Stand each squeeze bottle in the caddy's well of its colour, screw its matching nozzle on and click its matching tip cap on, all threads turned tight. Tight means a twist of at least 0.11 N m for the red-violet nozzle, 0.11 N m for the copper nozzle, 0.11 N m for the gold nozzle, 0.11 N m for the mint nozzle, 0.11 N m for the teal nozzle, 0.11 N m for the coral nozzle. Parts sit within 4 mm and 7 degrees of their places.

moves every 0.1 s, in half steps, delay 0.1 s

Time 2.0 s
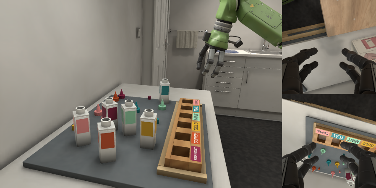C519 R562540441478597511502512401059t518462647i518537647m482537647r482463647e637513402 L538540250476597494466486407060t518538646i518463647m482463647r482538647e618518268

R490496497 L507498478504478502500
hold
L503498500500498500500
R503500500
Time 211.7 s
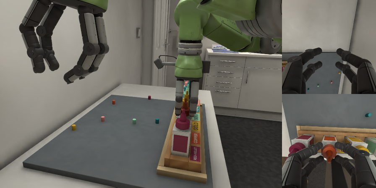C519 R532555380500600500518500598026t519479646i518521646m482521647r482479646e598509417 L471518326475597498405476519033t518524647i518476647m482476646r482524647e554493334

hold
Rt500504500i500496500
Rt500504500i500496500m500495500r500504500
Rt500504500i500496500r500504500
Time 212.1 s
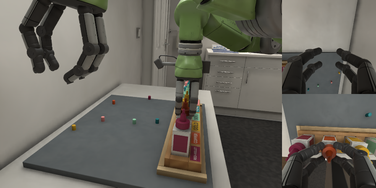C519 R532555380500600500519500598018t519483646i518517646m482516646r482483646e598509417 L471518326475597498405476519033t518524647i518476647m482476646r482524647e554493334

Rt500504500i500496500m500496500
Rt499500500i500495500m500501500r500504500
Ri500499500m500499500r500500501
Rt500504499i500495498m500494498r500505498
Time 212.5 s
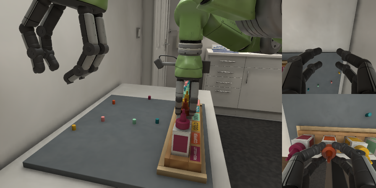C519 R532555380500600500519500598014t518485647i518514647m482515647r482485647e598509417 L471518326475597498405476519033t518524647i518476647m482476646r482524647e554493334

Rt500508497i500491496m500488496r500509496
Rt500510496i500488494m500486494r500513494
Ri500488495r500512495
hold
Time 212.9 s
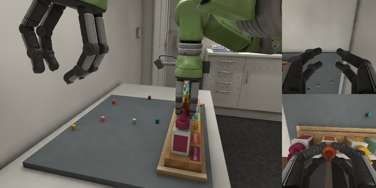C519 R532555380500600500519500598009t519487646i518512645m482512646r482487646e598509417 L471518326475597498405476519033t518524647i518476647m482476646r482524647e554493334

Ri500490496m500489496
R501500501501506501500
R501502501500522500500
R503504500500546500500
R504502502500578500500
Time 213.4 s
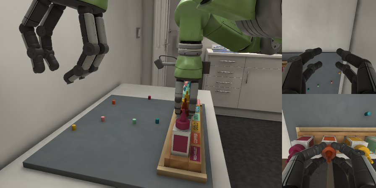C519 R532556380500600500529500596009t519487646i518512645m482512646r482487645e598510417 L471518326475597498405476519033t518524647i518476647m482476646r482524647e554493334

R504502502500602500500
R501502501500612500500
R501502501500612500500
R503502500500612500500
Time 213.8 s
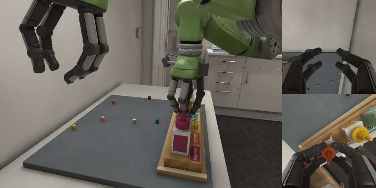C519 R532556380500600500579500561009t519487646i518512645m482512646r482488645e598513417 L471518326475597498405476519033t518524647i518476647m482476646r482524647e554494334

R503502500500612500500e496510498
R503502500500612500500
R503500503500612500500e497498500 Le497502500
R503500503500612500500e497498500
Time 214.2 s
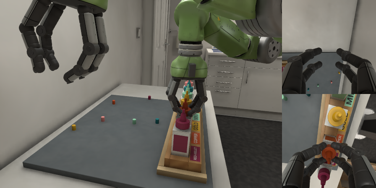C519 R532556380500600500599500486009t519488646i518512645m482512646r482488645e597516416 L471518326475597498405476519033t518524647i518476647m482476646r482524647e554493334

R501500501499612499500e496500498
R503500500500612500500e496502498
R503500500500612500500e497500497
R503500500500612500500e499500499
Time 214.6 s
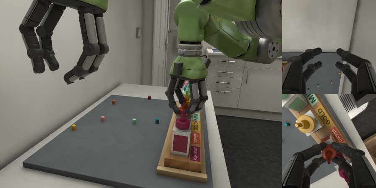C519 R532556380500600500558500419009t519487646i518512645m482512646r482488645e597516416 L471518326475597498405476519033t518524647i518476647m482476646r482524647e554494334

R503500503500612500500e497500500
R503500503500612500500e497502500
R503500500500598500500e497500500
R503500500499572501500
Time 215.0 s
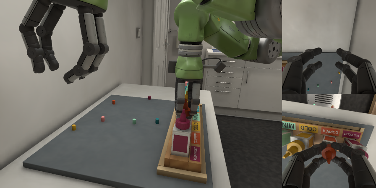C519 R532556380500600501472500404009t519487646i518512645m482512646r482488645e597516416 L471518326475597498405476519033t518524647i518476647m482476646r482524647e554494334

R503500500499550501500e499500501 Le497502500
R503500503499542499500
R503500503499540499500
R503500500500542500500
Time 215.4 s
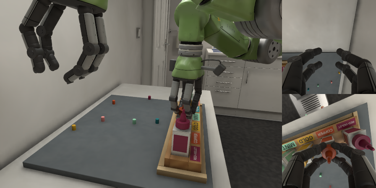C519 R532556380500600500442500419009t519487646i518512645m482512646r482488645e597516416 L471518326475597498405476519033t518524647i518476647m482476646r482524647e554494334

R503498500500542500500
R503498500500542500500
R503498500500540500500
R503498500500540500500
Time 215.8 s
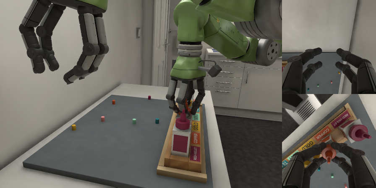C519 R532556380500600500420500440009t519487646i518512645m482512646r482488645e596518416 L471518326475597498405476519033t518524647i518476647m482476646r482524647e554494334

R503498500499542501500t500508497i499492497m500487495r499509497
R503498500499542501500
R503498500500542500500
R503498500500544500500i500490496r500509496
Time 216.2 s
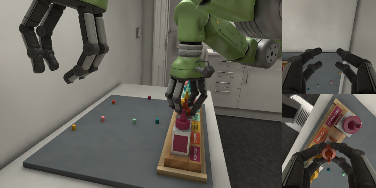C519 R532556380499600500405500468008t519487646i518511645m482512646r482489645e596520416 L471518326475597498405476519033t518524647i518476647m482476646r482524647e554494334

R503498500500490500500
hold
hold
hold
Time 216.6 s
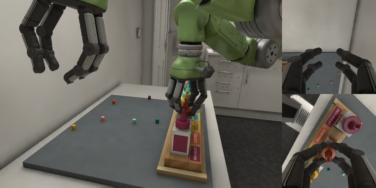C519 R532556380500600501407500463007t519488646i518511645m482510646r482489645e596519416 L471518326475597498405476519033t518524647i518476647m482476646r482524647e554494334

hold
R503498503499502501500t499506498i500491497m500491496r500508497
R503498503499500501500t499499499i500500499m500500498r500500499
R503498503500500500500t499491501i500510501m500510501r500490501e501492501 Le497502500
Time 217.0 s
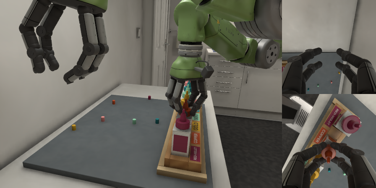C519 R532556380499600500407500464007t519488646i518511645m482510646r482489645e596520416 L471518326475597498405476519033t518524647i518476647m482476646r482524647e554494334

R503498500500500500500t499489501i500513501m500514501r500487501
R503498500t499488501i500514501m500514501r500486502
Rt500494500i500512501m500511500r500492501
R503500503500500500500t500498500i500509501m500508500r500497500
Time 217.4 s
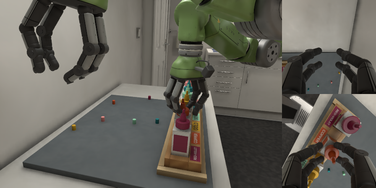C519 R532556380499600500407499463030t518476647i518522646m482523646r482476646e596519416 L471518326475597498405476519033t518524647i518476647m482476646r482524647e554494334

Rt500501500i500507501
Ri500500501m500499500r500501500
Ri500497500m500496500
Ri500496500
